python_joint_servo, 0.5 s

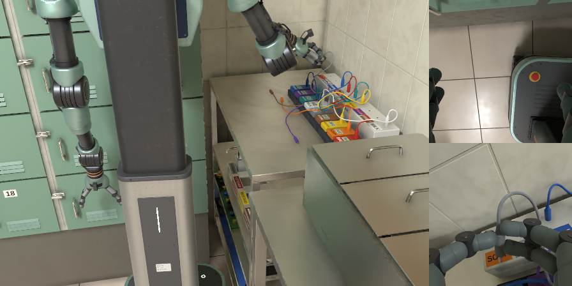R joints 9 29 82 -32 -82 -167, 485 -637 1062, 10 -88 -47, -95 5 -31, 4, tips 0 -12 130, 12 8 130, -12 10 131. L joints -6 2 33 -1 -18 91, 216 263 607, 15 3 -99, 0 -100 -3, 126, tips 0 75 145, 12 -74 147, -12 -74 147. Torso joints 907. Base. Camera -1195 -137 1641, 87 -3 -49, -5 -100 -3
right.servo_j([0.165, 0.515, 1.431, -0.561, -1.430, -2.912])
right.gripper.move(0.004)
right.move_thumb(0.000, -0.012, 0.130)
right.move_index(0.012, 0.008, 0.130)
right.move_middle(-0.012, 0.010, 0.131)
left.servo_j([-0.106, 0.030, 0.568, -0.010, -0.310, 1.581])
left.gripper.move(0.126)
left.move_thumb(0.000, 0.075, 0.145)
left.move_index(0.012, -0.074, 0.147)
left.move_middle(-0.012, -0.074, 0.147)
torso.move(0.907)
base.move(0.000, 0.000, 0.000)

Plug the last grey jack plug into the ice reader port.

right.servo_j([0.038, 0.548, 1.148, -1.072, -0.972, -2.816])
right.gripper.move(0.000)
right.move_thumb(0.000, -0.004, 0.124)
right.move_index(0.012, 0.002, 0.127)
right.move_middle(-0.012, 0.003, 0.127)
left.servo_j([-0.104, 0.031, 0.565, -0.011, -0.309, 1.581])
